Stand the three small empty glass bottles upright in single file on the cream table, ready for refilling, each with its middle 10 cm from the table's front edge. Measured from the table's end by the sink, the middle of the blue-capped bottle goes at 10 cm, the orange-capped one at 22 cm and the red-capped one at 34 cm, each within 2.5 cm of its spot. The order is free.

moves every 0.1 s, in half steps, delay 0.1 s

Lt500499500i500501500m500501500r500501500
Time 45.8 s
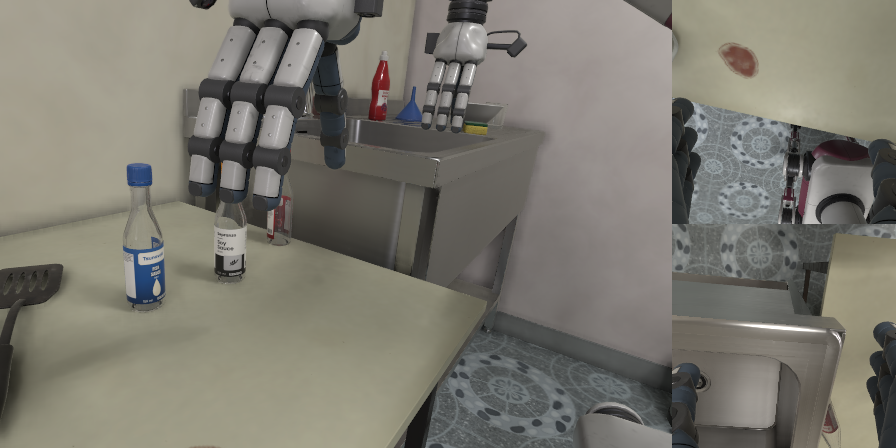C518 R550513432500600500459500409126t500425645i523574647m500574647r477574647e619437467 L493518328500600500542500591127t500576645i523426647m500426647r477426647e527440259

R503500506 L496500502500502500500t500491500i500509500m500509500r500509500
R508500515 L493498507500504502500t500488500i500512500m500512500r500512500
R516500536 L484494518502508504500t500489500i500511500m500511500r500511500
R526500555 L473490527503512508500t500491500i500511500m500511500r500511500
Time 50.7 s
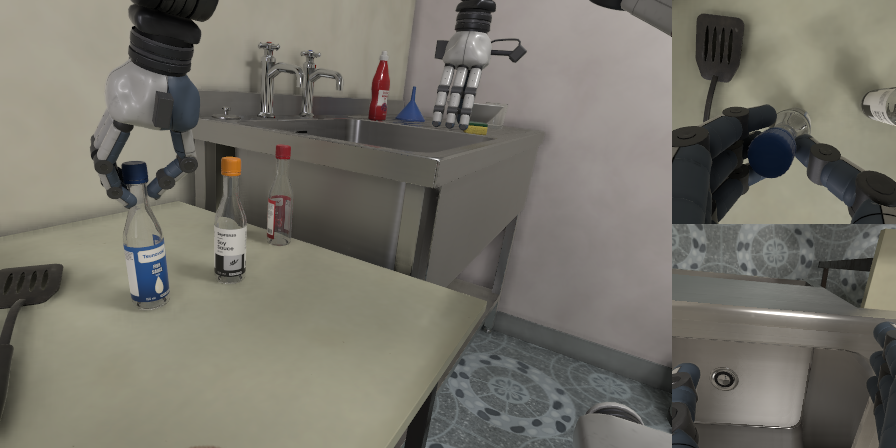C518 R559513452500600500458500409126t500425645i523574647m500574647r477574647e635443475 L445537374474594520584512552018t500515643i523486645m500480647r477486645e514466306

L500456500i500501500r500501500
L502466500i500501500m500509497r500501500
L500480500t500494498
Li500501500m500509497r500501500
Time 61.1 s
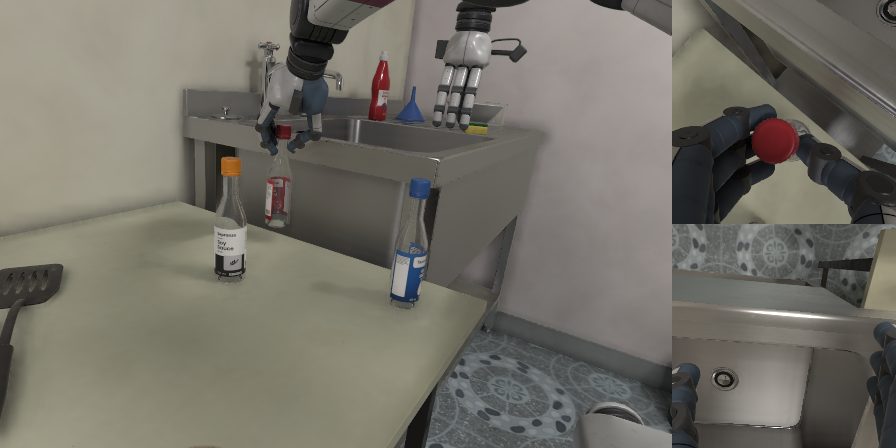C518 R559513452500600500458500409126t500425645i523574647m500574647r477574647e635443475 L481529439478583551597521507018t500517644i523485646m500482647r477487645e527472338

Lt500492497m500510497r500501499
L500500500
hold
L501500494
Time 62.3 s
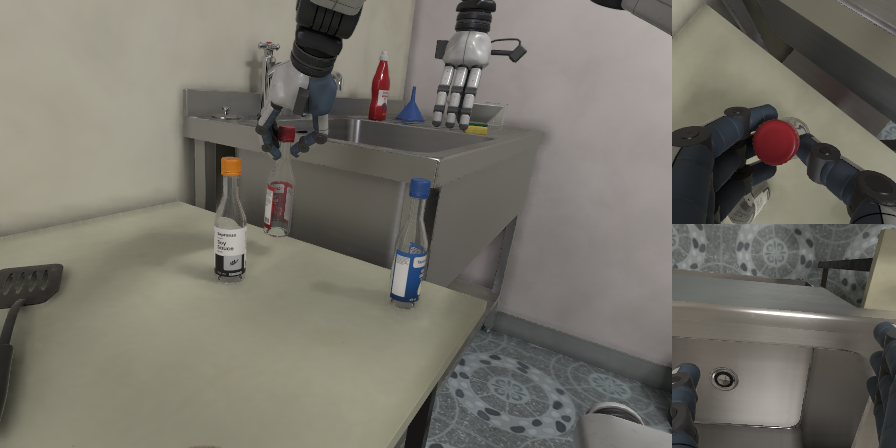C518 R559513452500600500458500409126t500425645i523574647m500574647r477574647e635443475 L484528420477583551597522508017t500516645i523486646m500482647r477488644e518460316

L516498394e487474399
L516500394e493480400
L517500396
L518498395
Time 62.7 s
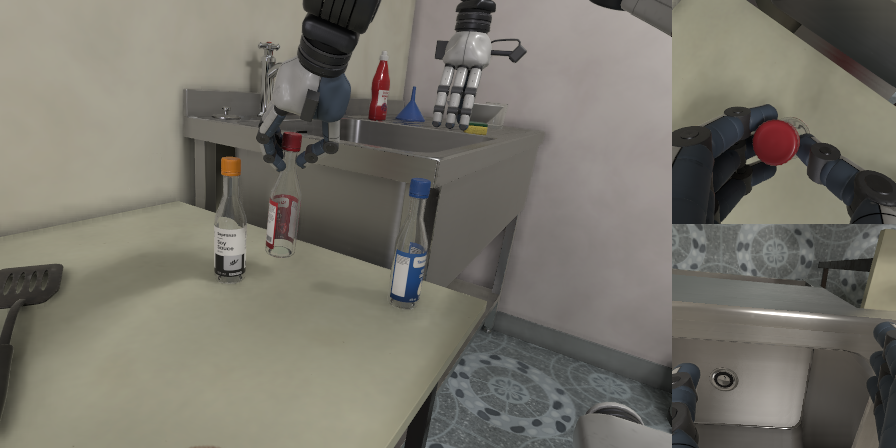C518 R559513452500600500458500409126t500425645i523574647m500574647r477574647e635443475 L488529397477583551597522508017t500516645i523486646m500482647r477488644e515454294

L518500395
L517502396
L515502396e519508397
L517500396
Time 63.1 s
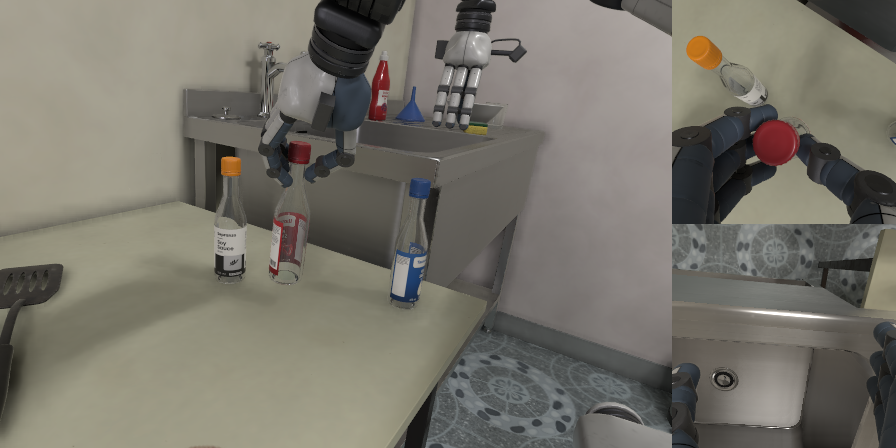C518 R559513452500600500458500409126t500425645i523574647m500574647r477574647e635443475 L492529375478583552597522508017t500516645i523486646m500482647r477488644e518450273

L517500396
L517500398
L517500401
L515506416
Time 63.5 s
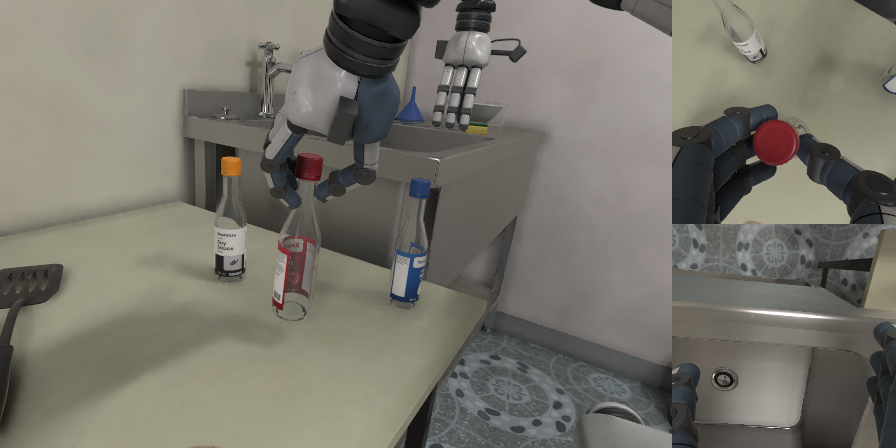C518 R559513452500600500458500409126t500425645i523574647m500574647r477574647e635443475 L496528353478583552597522508017t500516645i523486646m500482647r477488644e525453250

L511514434
L505522455
L503528475
L501532490e499516494
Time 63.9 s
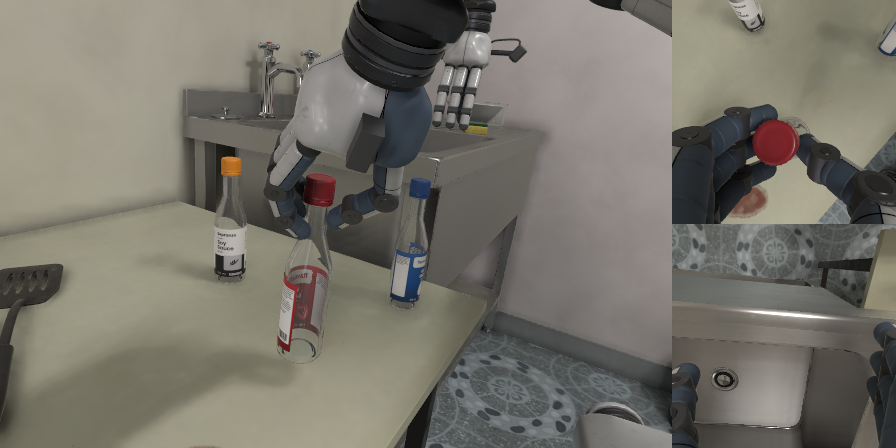C518 R559513452500600500458500409126t500425645i523574647m500574647r477574647e635443475 L499531339478583551597521507017t500516645i523486646m500482647r477488644e532459236

L500532496e494514503
L500524498e494508505
L500518500t500494498m500508498e494510505
Lt500498499i500501500m500503499
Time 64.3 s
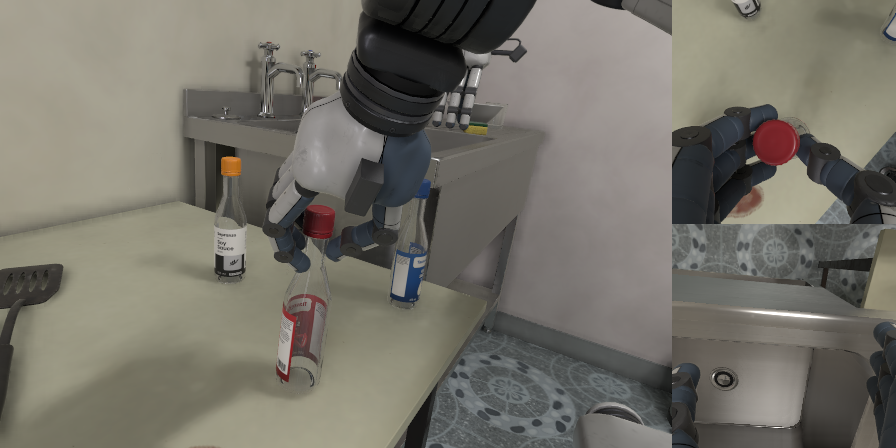C518 R559513452500600500459500409126t500425645i523574647m500574647r477574647e635443475 L499537337478583551597521507017t500516645i523486646m500482647r477488644e532462236

L500502500t500501500i500499500m500499500r500499500
Lt500502500i500497500m500498500r500498500
Lt500503500i500496500m500497500r500496500
Lt500505500i500495500m500496500r500495500
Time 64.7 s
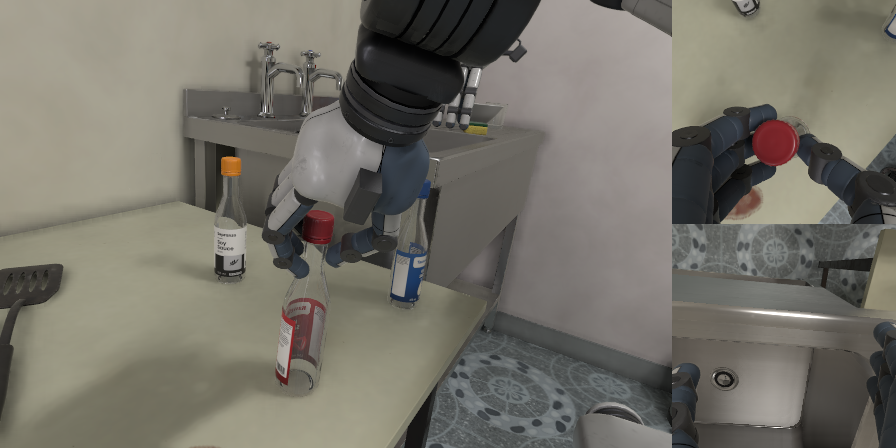C518 R559513452500600500458500409126t500425645i523574647m500574647r477574647e635443475 L499539337478583551597521507020t500518645i523485646m500480647r477487644e531463236

Lt500513500i500487500m500489499r500486501
Lt500512500i500488501m500491500r500486502
hold
Lm500498500r500494501
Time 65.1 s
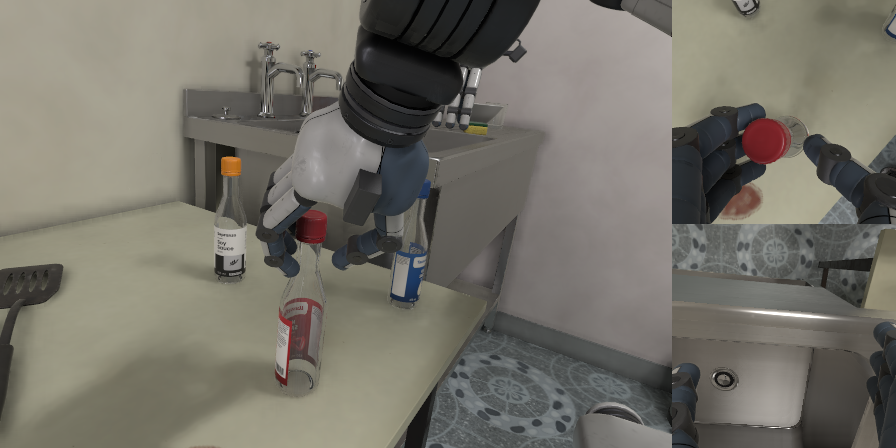C518 R559513452500600500458500409126t500425645i523574647m500574647r477574647e635443475 L499539338478583551597521507037t500526645i523475646m500472647r477477645e531463236

Li500498500
Lr500498500
hold
hold
L500490500t500505500i500496500m500496500r500495500
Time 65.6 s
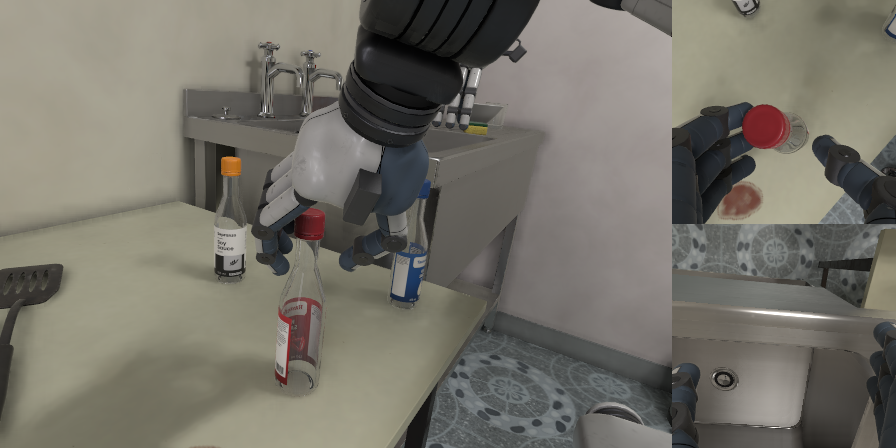C518 R559513452500600500458500409126t500425645i523574647m500574647r477574647e635443475 L499539338478583551597521507043t500531645i523470647m500470647r477471646e531463236

L500474500r500496500
L500450500t500504500
L500432502
L495424511498500498500
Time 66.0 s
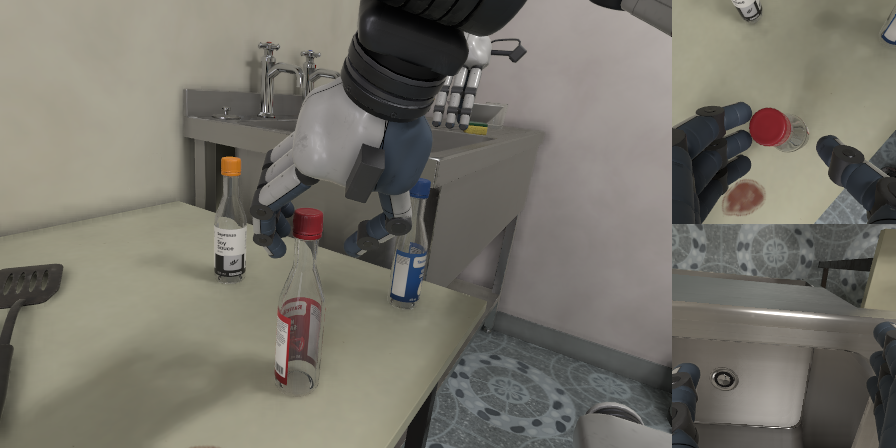C518 R559513452500600500458500409126t500425645i523574647m500574647r477574647e635443475 L499533337478583551597521507050t500535645i523467647m500467647r477467646e533461235

L487426524496498498500m500499500
L473442549494494497500
L462460573491488495500
Re500500500 L454480590489486495500e455452616
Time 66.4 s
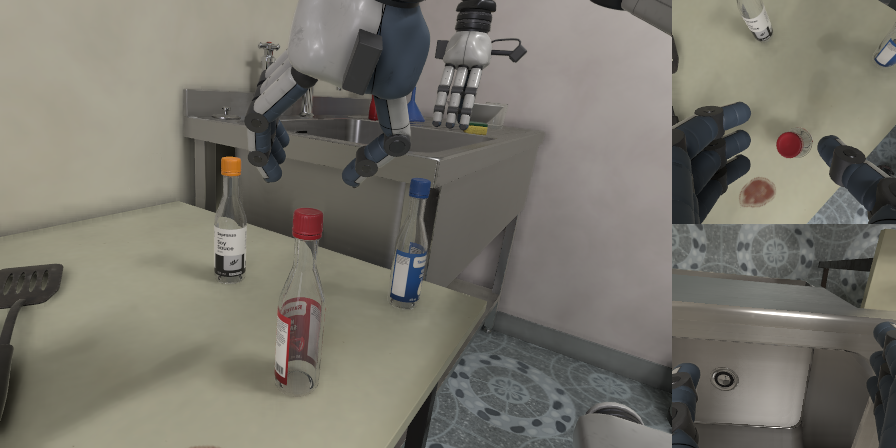C518 R559513452500600500458500409126t500425645i523574647m500574647r477574647e635443475 L496518343478585548598520509051t500535645i523467647m500466647r477467646e532452240

L450492596487486493500e455466624
L450498596487484493500e462476631
L449498598489484495500e470488630
L449498598489484495500
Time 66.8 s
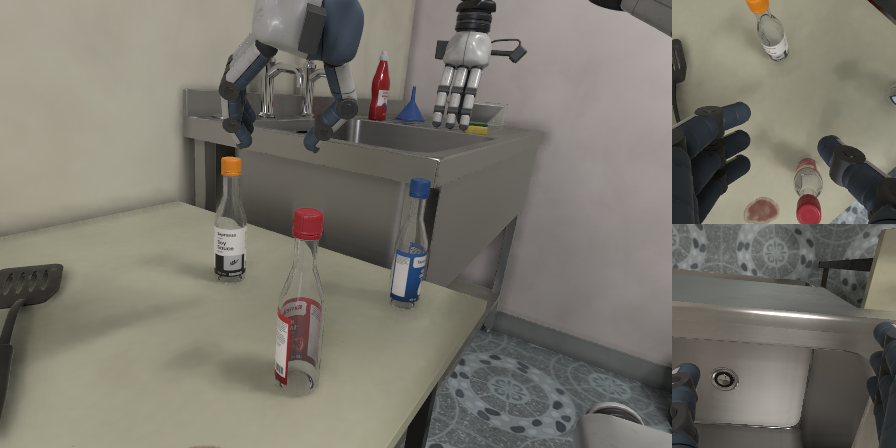C518 R559513452500600500458500409126t500425645i523574647m500574647r477574647e635444475 L486516362478590538597516518052t500535645i523467647m500466647r477467646e522444267

L448500596489484495500
L447504599487484495500
L448508596487484495500
L455514584489486495500
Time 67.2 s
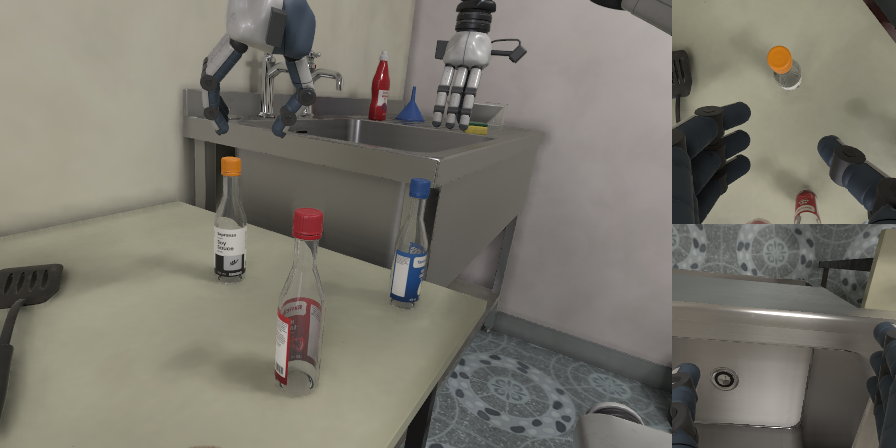C518 R559513452500600500458500409126t500425645i523574647m500574647r477574647e635443475 L475516383479594527595513527052t500535645i523467647m500466647r477467646e519445296

L461522567490488497500
L474526541492490499500
L488524519496492500500
L494512505
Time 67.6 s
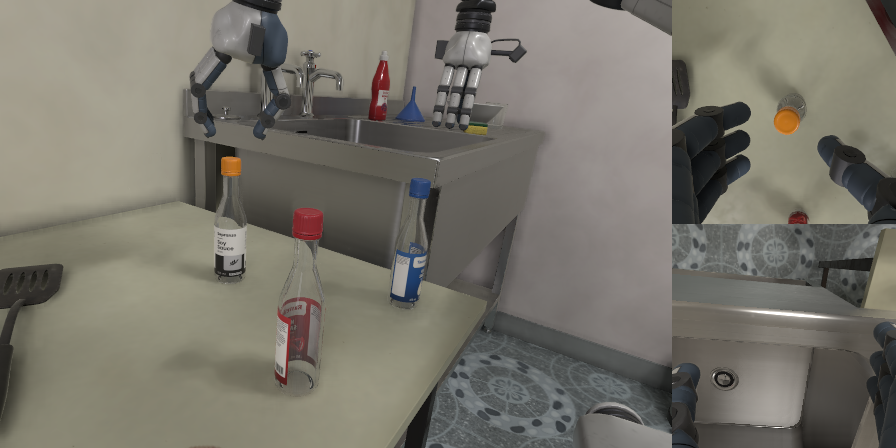C518 R559513452500600500458500409126t500425645i523574647m500574647r477574647e635443475 L468520398481597518593512535052t500535645i523467647m500466647r477467646e521455320

Le496508500
L498502498500500500500
hold
hold
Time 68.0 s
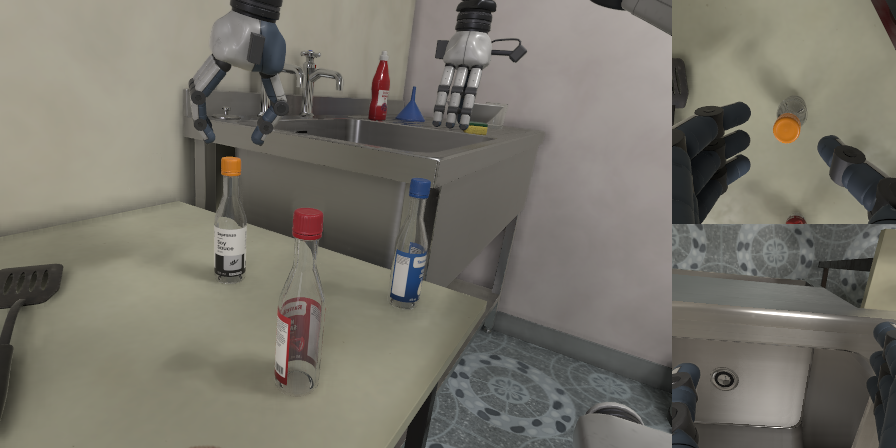C518 R559513452500600500458500409126t500425645i523574647m500574647r477574647e635443475 L467521398481597517592512536052t500535645i523467647m500466647r477467646e521457322

hold
hold
L498510500
L498520500
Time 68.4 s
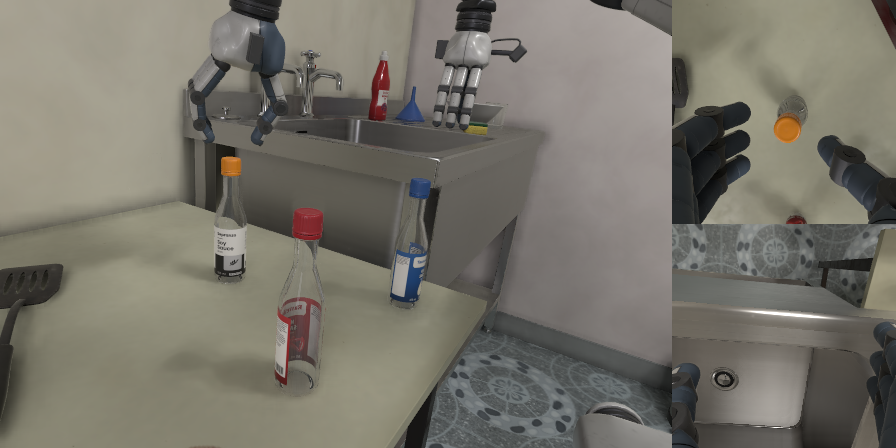C518 R559513452500600500458500409126t500425645i523574647m500574647r477574647e635443475 L467521398481597517592512536052t500535645i523467647m500466647r477467646e521457322

L500538500
L500552500
L500558500
L500554502t500496500i500504500m500505500r500504500
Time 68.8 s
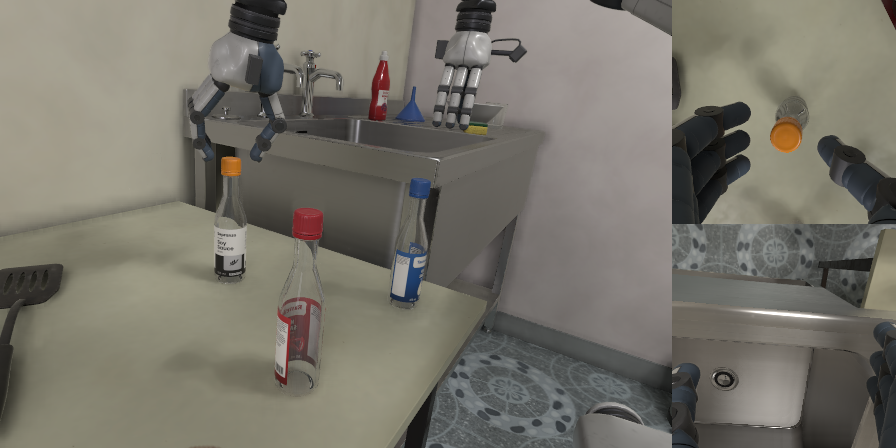C518 R559513452500600500458500409126t500425645i523574647m500574647r477574647e635443475 L467529398481597517592512536052t500535645i523467647m500466647r477467646e520460322

L502542500t500495500i500505500
L500528500m500505500r500504500
L500514500t500498500i500501500m500501500r500501500
Lt500495499i500503500m500503499r500503500
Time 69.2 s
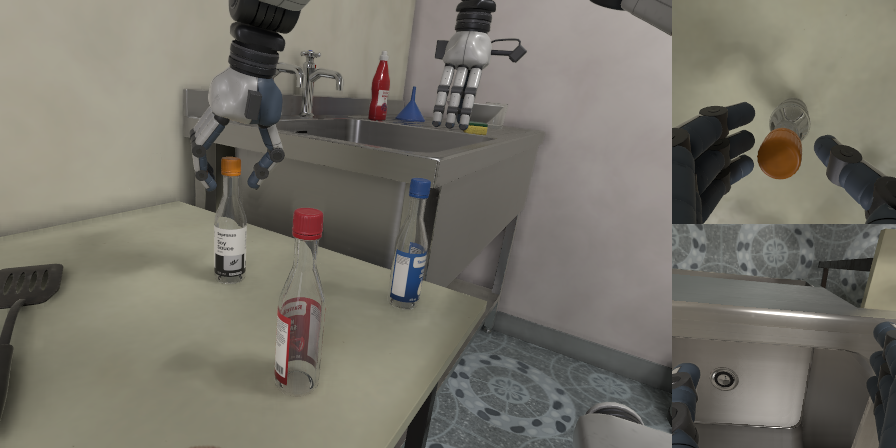C518 R559513452500600500458500409126t500425645i523574647m500574647r477574647e635443475 L467538398481597517592512536044t500532645i523470647m500470647r477470646e520464323

Lt500498500i500501500m500502500r500501500
Lt500495499i500503499m500503499r500502500
Lt500494500i500507500m500507500r500506500
Lt500489500i500512500m500512500r500511500
Lt500489500m500511500r500511500
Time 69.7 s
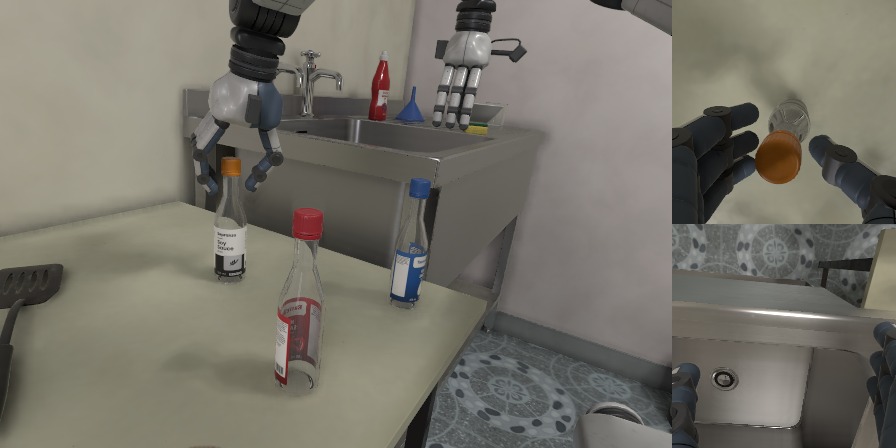C518 R559513452500600500458500409126t500425645i523574647m500574647r477574647e635443475 L467538398481597517592512536036t500527644i523474646m500474646r477472646e520464323

Lt500496500i500503500m500503500r500504500
Lt500497499i500502499m500502499r500502499
Lt500494498i500503499m500503499r500502499
Lt500491497i500505499m500506499r500504499
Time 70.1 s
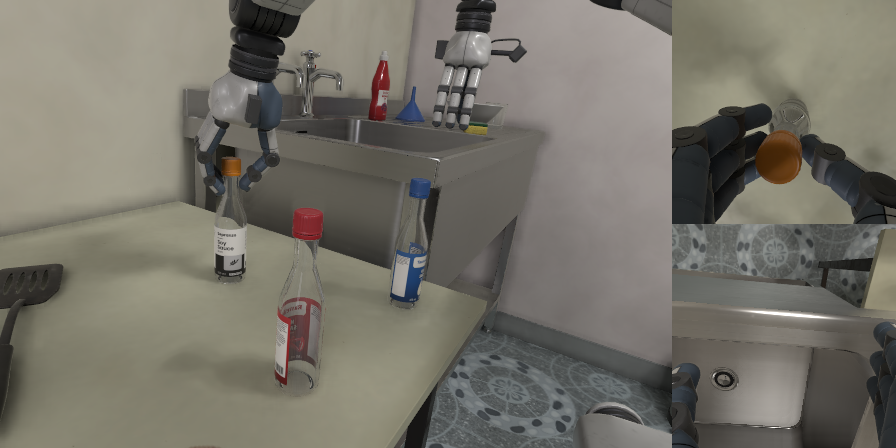C518 R559513452500600500458500409126t500425645i523574647m500574647r477574647e635443475 L467538398481597517592512536021t500520644i523482646m500481646r477481646e520464323

L500498500
L500490500m500506498
L500480500i500502500m500508498r500503500
L500466500e500488496
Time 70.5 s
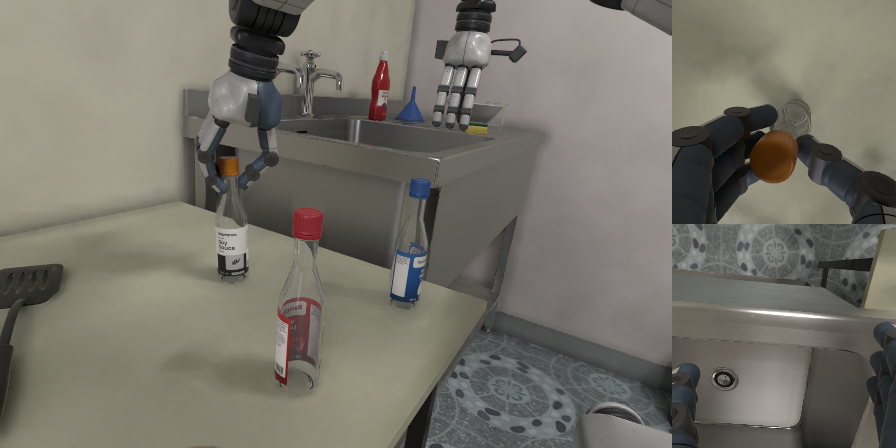C518 R559513452500600500458500409126t500425645i523574647m500574647r477574647e635443475 L467538398481597517592512536018t500516643i523486645m500481647r477484645e520464323

L500456500e502484496
L500460500i500501500m500509497e502484498
L500472500
L500488500
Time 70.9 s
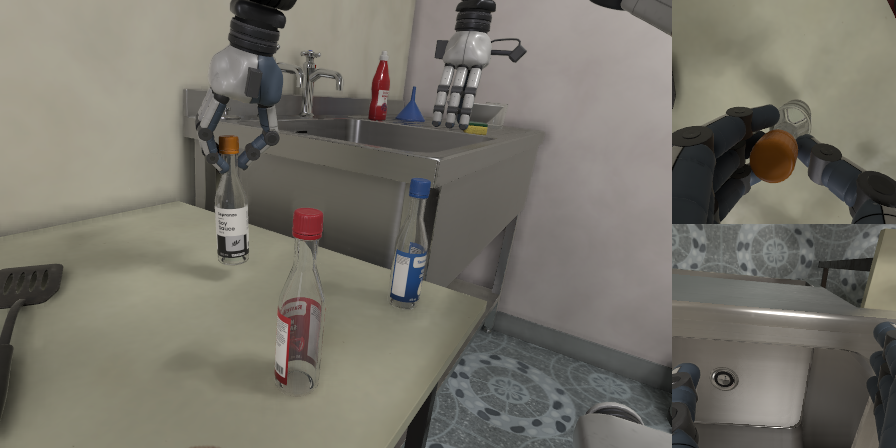C518 R559513452500600500458500409126t500425645i523574647m500574647r477574647e635443475 L467530398481597517592512536018t500516643i523487645m500481647r477487645e520461322

Lt500494499
Lm500509497
Li500501500
L502500500
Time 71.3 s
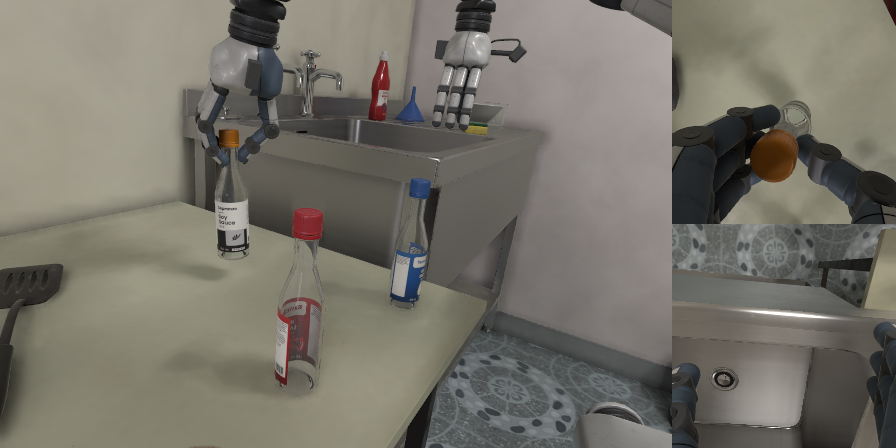C518 R559513452500600500458500409126t500425645i523574647m500574647r477574647e635443475 L467528398481597517592512536018t500516644i523488645m500481647r477487645e520460322

L508500495t500493498i500502500m500510497r500502500
L513498489
L526498479
L539500469m500511497
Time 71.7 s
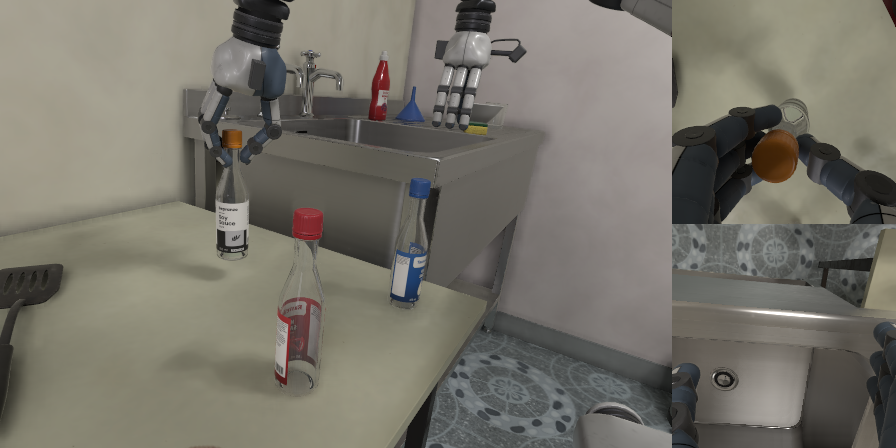C518 R559513452500600500458500409126t500425645i523574647m500574647r477574647e635443475 L468528397481597517592512536017t500516644i523489645m500481647r477488645e520459320

L556500460
L569500450e497454436
L578498443e500454432
L584498438e506454431
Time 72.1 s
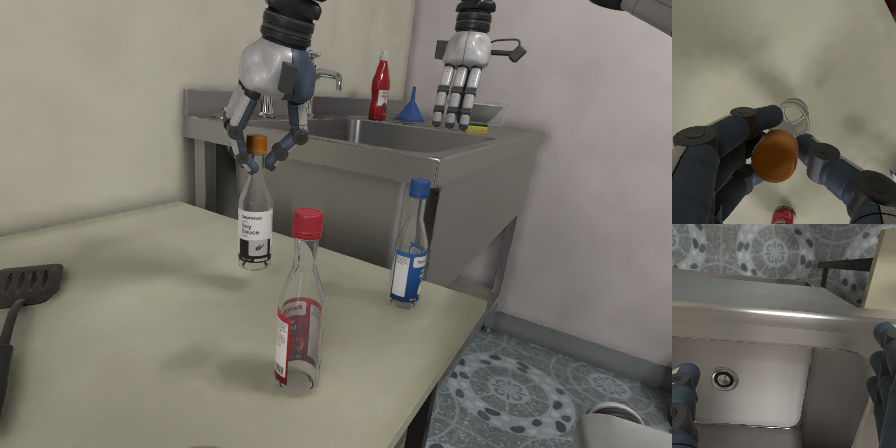C518 R559513452500600500458500409126t500425645i523574647m500574647r477574647e635443475 L479529389480597517592512536017t500516645i523490645m500481647r477489645e519449308

L587500436t500494498e513452438
L588498438e516456444
L586500438e517462450
L580502441e517468456
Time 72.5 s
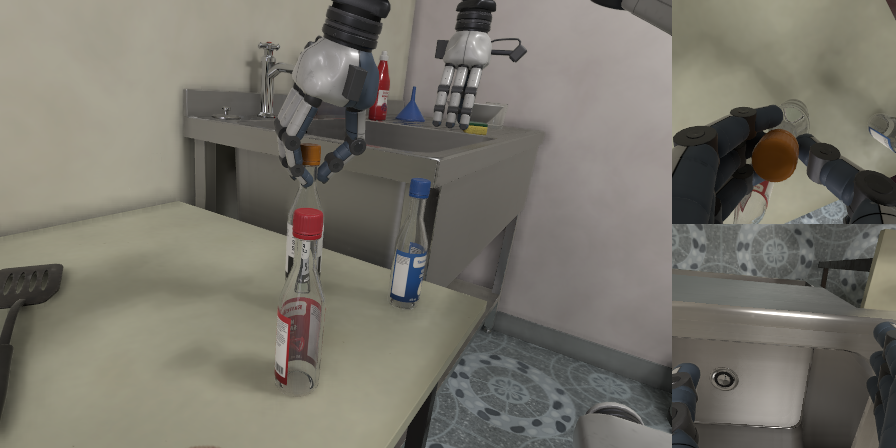C518 R559513452500600500458500409126t500425645i523574647m500574647r477574647e635443475 L498528376480596518592512536017t500516645i523490645m500482647r477489645e522439295

L569504448t500495498m500510497r500499500e514474462
L558506459i500499500e514482478
L537522474e503496494
L519532488e494510505
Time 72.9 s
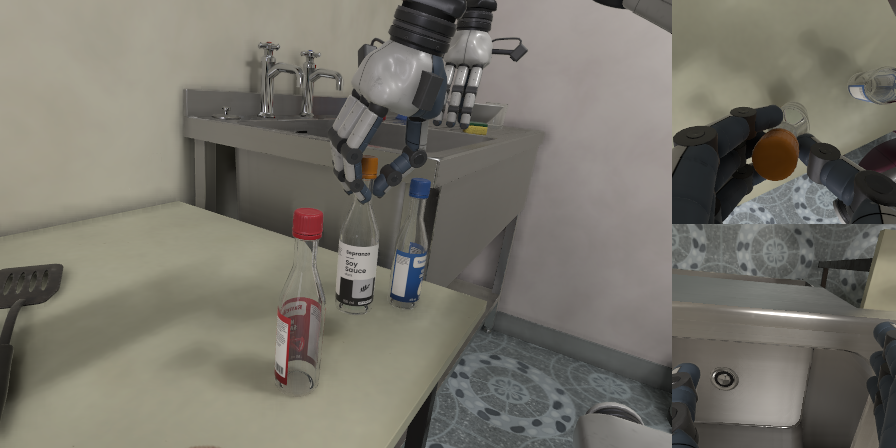C518 R560513452500600500458500409126t500425645i523574647m500574647r477574647e635443475 L513529365480596518592512536017t500516645i523490645m500482647r477488645e525433286

L508532495t500493498m500511497
L506530495i500501500r500501500
L500526500
L498520500t500494498m500508497
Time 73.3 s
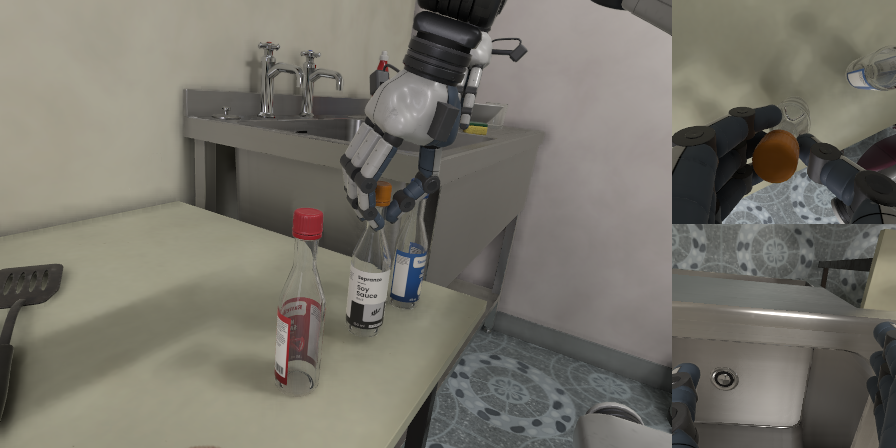C518 R560513452500600500458500409126t500425645i523574647m500574647r477574647e635443475 L516536363481597517592512536017t500517645i523489645m500482648r477488645e524435288

L498508500t500498499i500499500m500503499
Lt500501500m500499500r500498500
Lt500503500i500497500m500498500r500497500
Lt500504500i500496500m500497500r500495500
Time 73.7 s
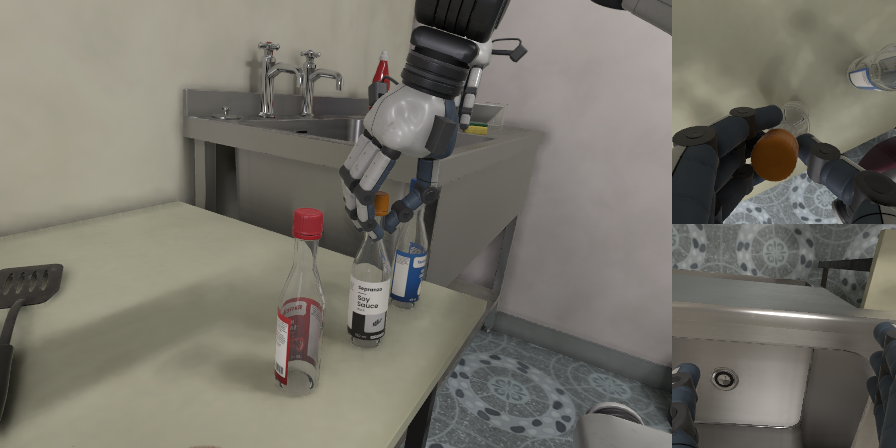C518 R560513452500600500458500409126t500425645i523574647m500574647r477574647e635443475 L515538363481597517592512536019t500517645i523489645m500481648r477488645e523436289

Lt500505500i500494500m500496500r500495500
Lt500512500i500485501m500490499r500487501
Lt500512500i500485501r500486501
hold
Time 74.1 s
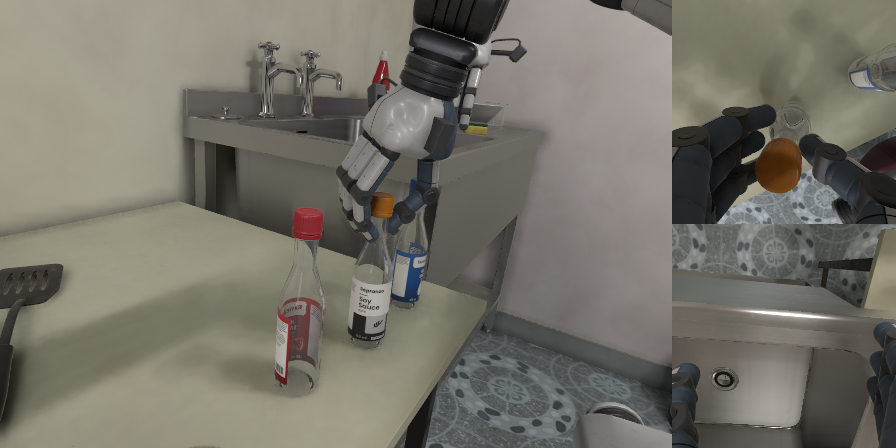C518 R559513452500600500458500409126t500425645i523574647m500574647r477574647e635443475 L515539363481597517592512536028t500522645i523483646m500476648r477482645e523436289

Li500493501
Li500497500
hold
Li500499500
Lr500499500
hold
